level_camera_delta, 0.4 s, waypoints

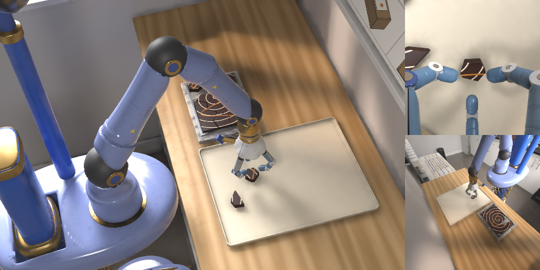R 25 1540 1140, 1 100 0, 71 -1 70, 43, tips 0 -30 132, 26 15 132, -26 14 133. Base. Camera 2428, -6 77 64, 100 8 0

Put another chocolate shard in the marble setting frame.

R500532500500499501499t500501500i499500500m500500500 B500500500
